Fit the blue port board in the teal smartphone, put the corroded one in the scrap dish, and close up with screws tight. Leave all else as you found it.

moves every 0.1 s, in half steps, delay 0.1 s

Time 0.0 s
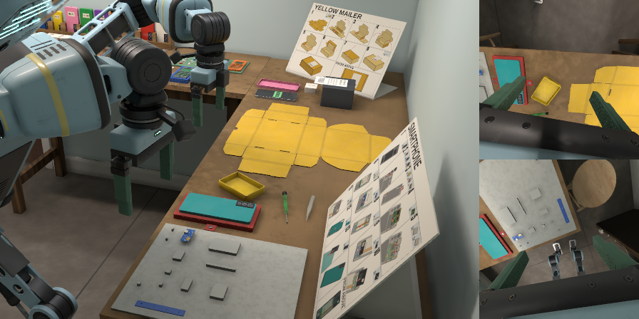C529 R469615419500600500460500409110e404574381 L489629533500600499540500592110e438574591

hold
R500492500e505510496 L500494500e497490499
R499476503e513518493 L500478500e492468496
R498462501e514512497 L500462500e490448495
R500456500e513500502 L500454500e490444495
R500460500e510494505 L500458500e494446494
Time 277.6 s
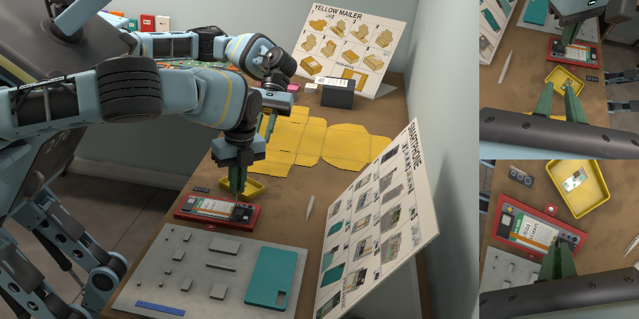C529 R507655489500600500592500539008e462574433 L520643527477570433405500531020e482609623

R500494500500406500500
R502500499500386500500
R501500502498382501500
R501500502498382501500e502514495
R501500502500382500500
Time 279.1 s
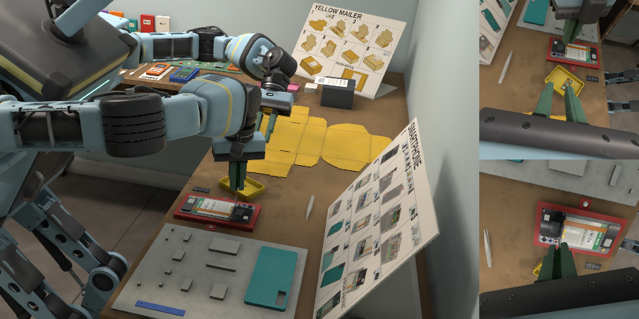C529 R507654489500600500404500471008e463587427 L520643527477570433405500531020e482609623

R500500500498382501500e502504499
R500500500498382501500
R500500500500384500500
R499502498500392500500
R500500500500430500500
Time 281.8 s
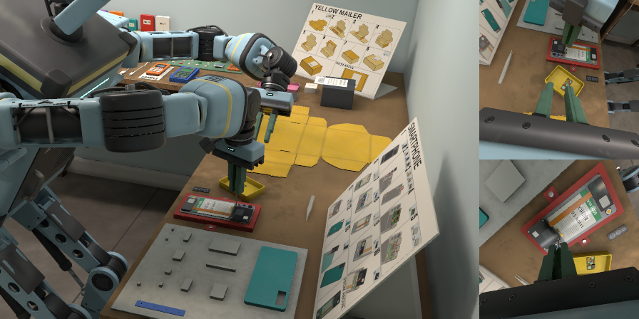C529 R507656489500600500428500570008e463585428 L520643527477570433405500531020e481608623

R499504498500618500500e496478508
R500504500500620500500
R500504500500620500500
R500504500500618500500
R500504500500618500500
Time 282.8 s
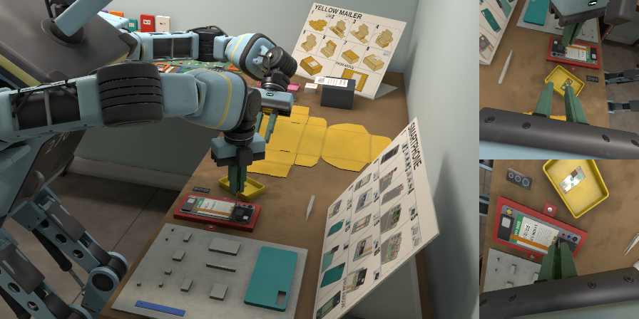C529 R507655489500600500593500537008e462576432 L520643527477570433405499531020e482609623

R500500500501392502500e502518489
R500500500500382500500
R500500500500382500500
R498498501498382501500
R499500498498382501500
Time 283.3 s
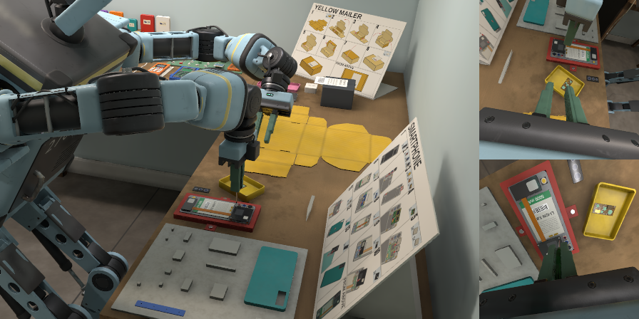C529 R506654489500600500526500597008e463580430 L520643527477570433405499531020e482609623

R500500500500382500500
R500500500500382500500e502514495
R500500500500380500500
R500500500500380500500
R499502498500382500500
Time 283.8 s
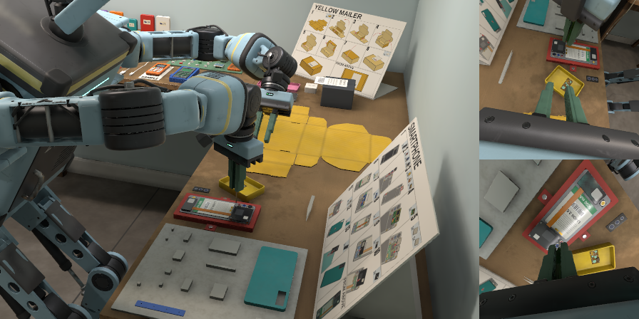C529 R506653489500600500424500565008e463585428 L520643527477570433405500531020e481608623

R499500498500384500500e501510496
R502500499500386500500
R502500499498386501500
R500500500498386501500
R500500500500386500500
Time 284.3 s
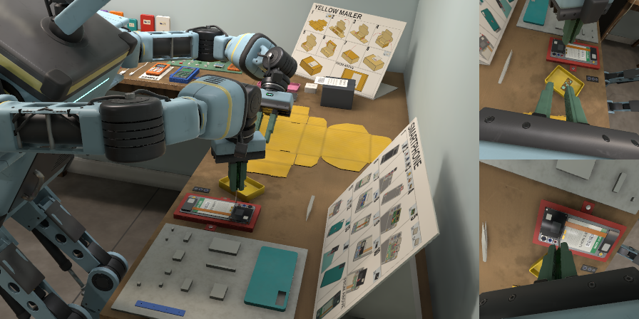C529 R507654489500600500407500462008e464589426 L520643527477570433405500531020e481608623

R501500502500388500500e499502498
R500500500500388500500
R501500502498386501500
R502500499498398501500
R502500499500440500500
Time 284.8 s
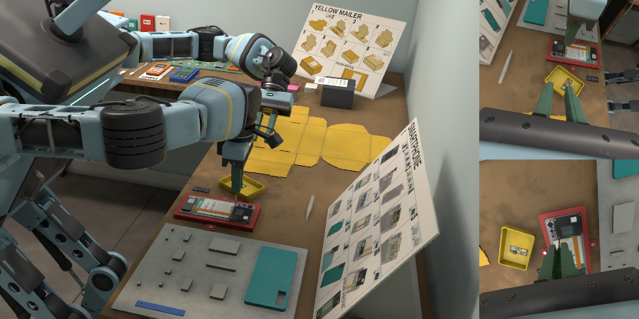C529 R507654489500600500498500400008e464592426 L520643527477570433405500531020e481609623

R500500500500480500500
hold
hold
R501502502
R501506502
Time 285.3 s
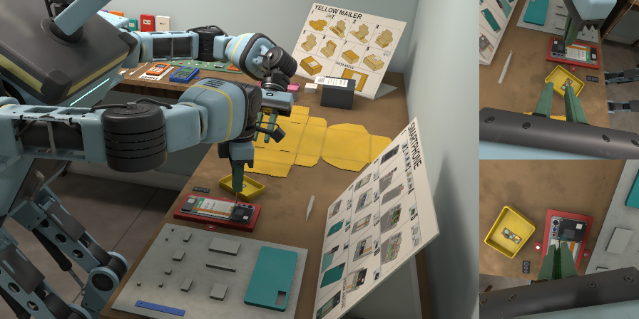C529 R507654489500600500516500401008e464592426 L520643527477570433405500531020e481609623

R500510500
R500512500500508500500
R500508500502546499500
R500502500502590499500
R500502500500610500500e498486501
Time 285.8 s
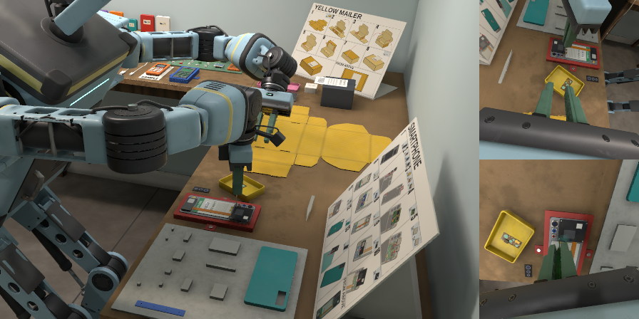C529 R507656489500600500501500400008e464593426 L520643527477570433405500531020e481609623

R500504500500612500500
R497504499500612500500
R497504499502614499500
R499504498502612499500
R499504498501612502500e501486504
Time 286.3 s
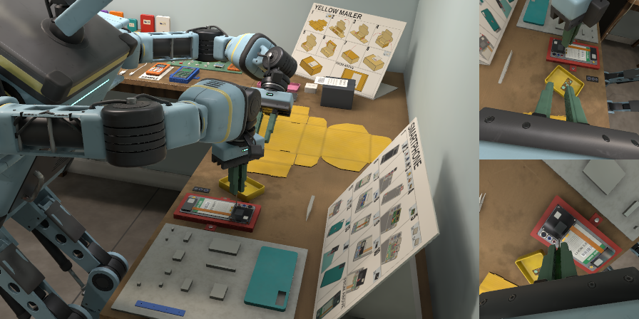C529 R507656489500600500414500450008e464590426 L520643527477570433405500531020e482609623

R497504499501614502500
R498504501500618500500
R498504501500618500500
R500504500500618500500
R500504500501618502500e498484505
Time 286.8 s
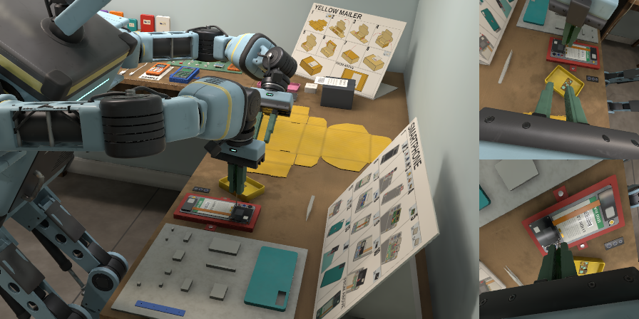C529 R507656489501600500415500553008e463587427 L520643527477570433405500531020e481609623

R499504498501618502500
R498504501500618500500
R498504501500620500500
R500504500500618500500
R500504500501618502500
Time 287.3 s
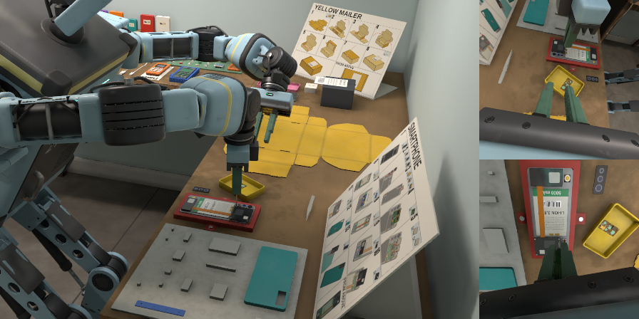C529 R506656489501600500512500599008e463583429 L520643527477570433405500531020e482609623

R500504500501620502500e498480511
R500504500500618500500
R499498498500586500500
R499490498500538500500
R502486499500478500500
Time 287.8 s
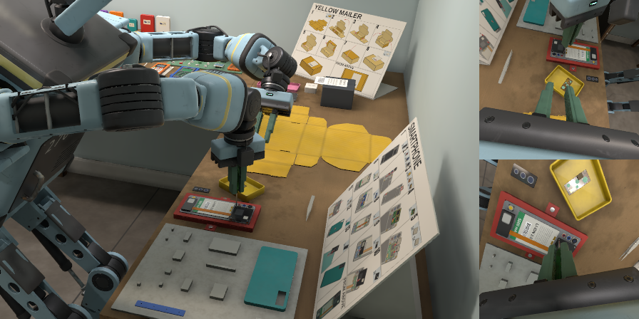C529 R506655489500600500591500542008e462578431 L520643527477570433405500531020e481609623

R500492500498422501500
R500498500498392501500
R500500500500382500500
R500500500500382500500e501514491
R500500500500382500500
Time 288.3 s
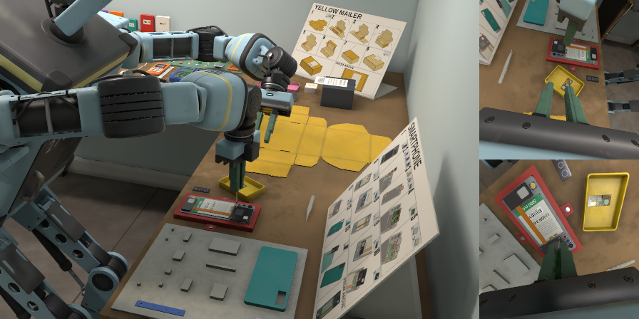C529 R506654489500600500544500590008e463581429 L520643527477570433405500531020e482609623

R500500500500382500500
R499500498500382500500
R499500498500380500500
R500500500500382500500e502508499
R500500500498384501500
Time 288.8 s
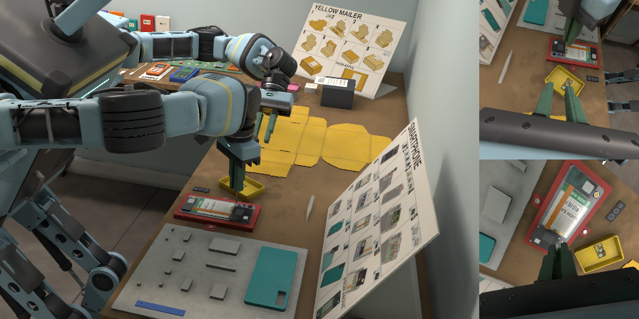C529 R506654489500600500438500579008e463586427 L520643527477570433405499531020e481609623

R500500500498384501500
R500500500500386500500
R502500499500388500500
R502500499500388500500
R503500501500386500500e499504498
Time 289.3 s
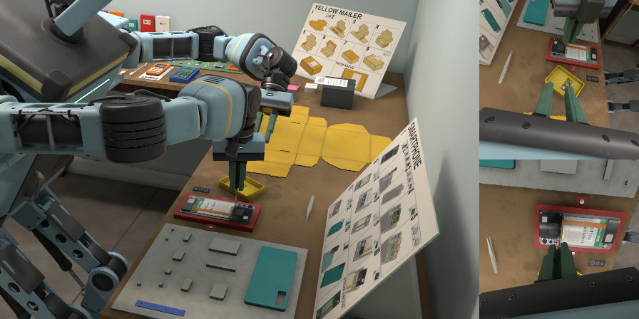C529 R507654489500600500402500482008e464589426 L520643527477570433405500531020e482609623

R501500502500386500500
R499500503498386501500
R500502500498388501500
R502500499500388500500
R500500500500398500500
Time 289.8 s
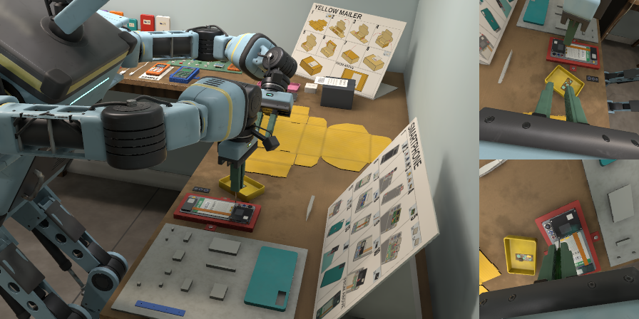C529 R507654489500600500468500405008e464591426 L520643527477570433405499531020e481608623

R498500501500438500500
hold
hold
hold
R502502499
R502506499
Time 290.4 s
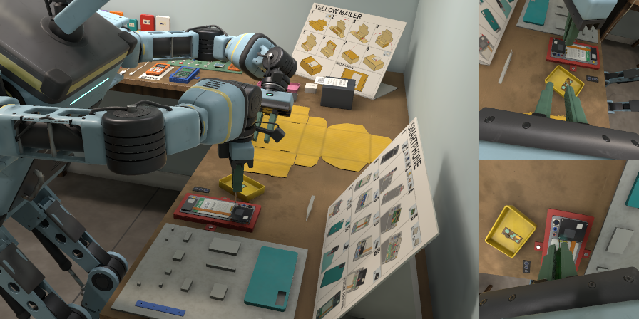C529 R507654489500600500516500401008e464593426 L520643527477570433405500531020e481608623

R502510499
R500512500500508500500
R500508500500548500500
R500504500500590500500e501492504
R499502498500610500500
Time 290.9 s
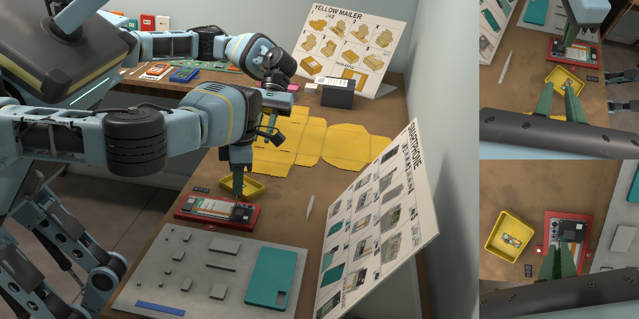C529 R507656489500600500501500400008e464594426 L520643527477570433405500531020e481608623

R497502499500614500500
R497502499502616499500
R497502499502616499500e497486499
R498502501500614500500
R500502500500614500500
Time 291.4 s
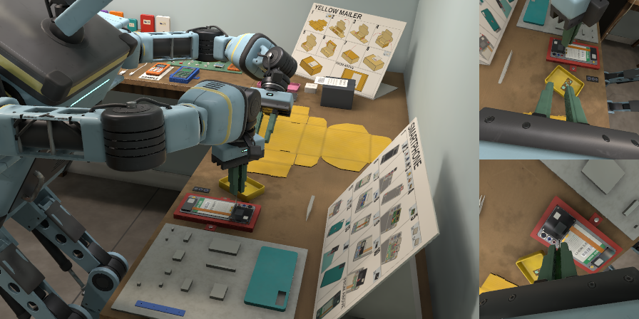C529 R507656489500600500413500451008e464591426 L520643527477570433405499531020e481608623

R500502500500616500500
R500502500502616499500e500488500
R500502500502614499500
R500502500500614500500
R500502500500616500500
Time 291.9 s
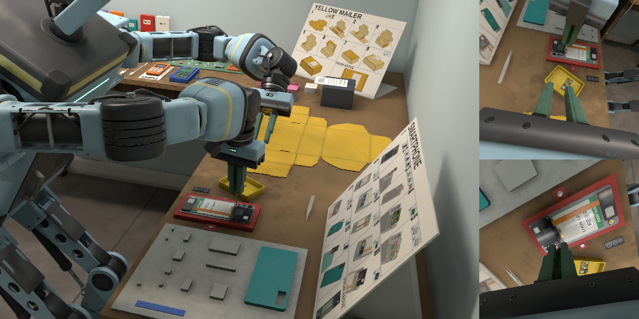C529 R506656489500600500416500554008e464588427 L520643527477570433405499531020e481609623

R500502500500616500500e498482505
R500502500500614500500
R500502500500614500500
R500502500500614500500
R500502500500606500500e498486505
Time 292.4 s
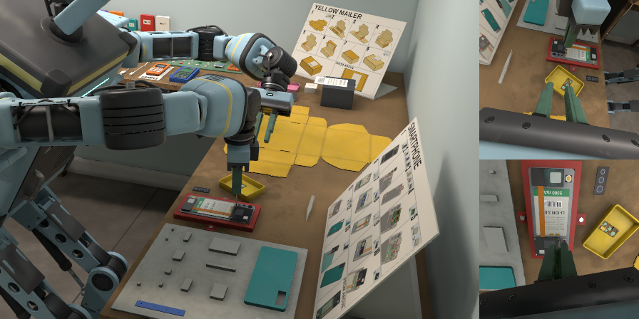C529 R507656489500600500509500600008e463584428 L520643527477570433405500531020e481608623

R500494500500566500500
R498486501500516500500
R500486500500456500500
R499496498500408500500
R499500498500390500500e502514493
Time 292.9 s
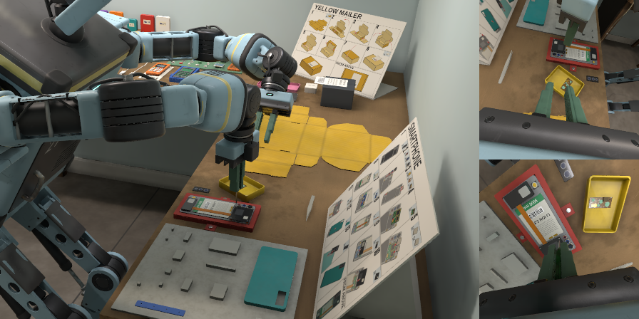C529 R506654489500600500544500590008e463582429 L520643527477570433405500531020e481609623

R500500500500386500500
R500500500498384501500
R501500497500386500500
R501500497500386500500e500510494
R501500497500386500500
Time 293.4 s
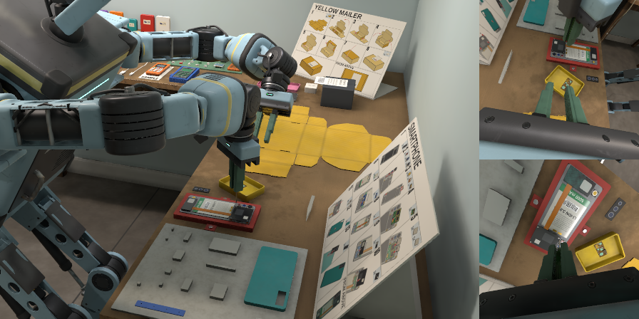C529 R506654489500600500442500582008e463586427 L520643527477570433405500531020e481608623

R500500500498386501500
R500500500498386501500
R503500501500384500500
R502500499500384500500e502506499
R500500500500386500500 Le500500500
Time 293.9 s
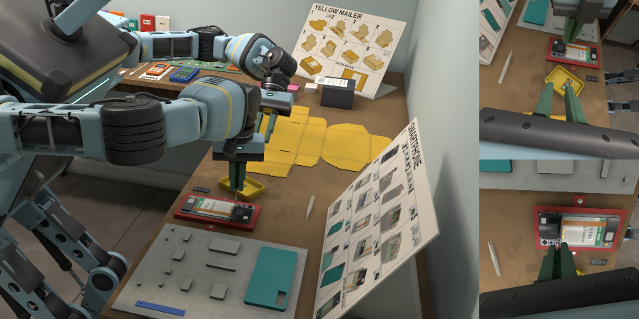C529 R507654489500600500401500487008e464590426 L520643527477570433405500531020e481608623

R501500502500386500500
R503498501500386500500 L500498500499500498500
R500504500498384501500
R503498501497384499500
R501500502500394500500
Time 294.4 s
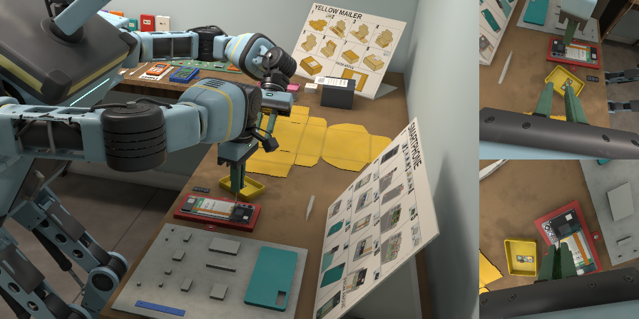C529 R507654489500600500466500406008e464592426 L520643527478571433405500531020e481609623

R501500502500434500500
R500500500500476500500
hold
hold
R500508500
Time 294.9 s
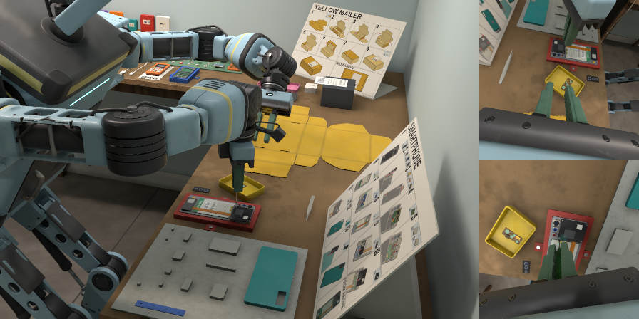C529 R507654489500600500517500401008e464593426 L520643527478570433405500531020e481608623

R500516500500508500500
R500514500500548500500
R499504498500590500500e501494502
R497502499500610500500
R497502499500614500500
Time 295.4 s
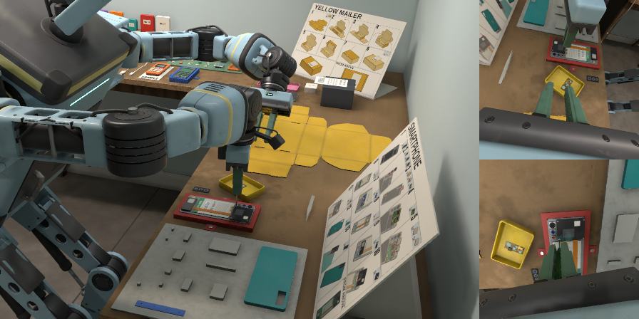C529 R507656489500600500482500402008e464594426 L520643527478570433405500531020e481609623

R497502499502614499500e501490502
R499502498502614499500
R500502500501614502500
R500502500501614502500
R498502501500614500500e499488503
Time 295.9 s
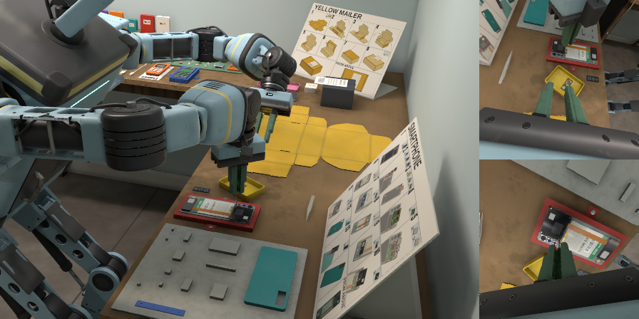C529 R507656489500600500405500470008e464591426 L520643527478570433405500531020e481609623

R498502501500614500500
R498504501500614500500
R500502500500614500500
R500502500500614500500e499484503 Le500502500
R500504500500614500500
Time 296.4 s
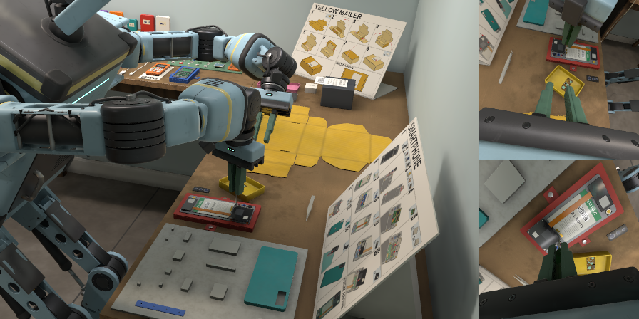C529 R506656489500600500428500570008e464589427 L520643527478570433405500531020e481609623

R500504500500614500500
R500504500500614500500
R500504500500614500500
R500504500500614500500e499482509
R500504500500614500500
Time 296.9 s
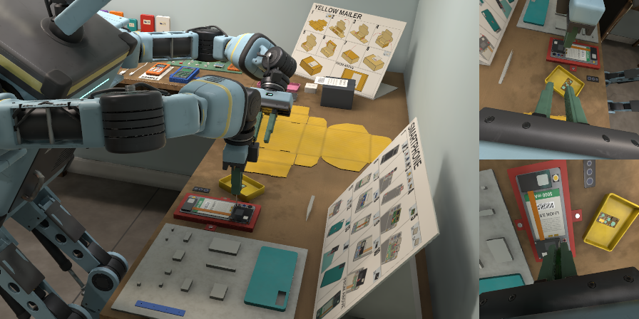C529 R507656489500600500528500596008e463585428 L520643527478570433405500531020e481609623

R499504498500614500500
R499504498501614502500
R502502499501604502500
R502494499500566500500
R500488500
